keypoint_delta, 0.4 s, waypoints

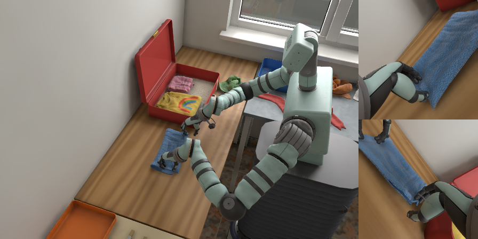R 103 1140 1181, 0 100 0, -99 0 16, 30, tips 13 18 104, 18 60 105, 3 60 105. L 7 1154 979, -1 100 0, 92 0 -39, 29, tips 12 -18 104, 17 -60 105, 3 -60 105. Base. Camera 1171, 3 67 75, 100 -4 0

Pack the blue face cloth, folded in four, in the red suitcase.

R501498506504500500495500501t500500500i500501499m500501499 L500502500504500498496500501t502500500i500499500m501500500
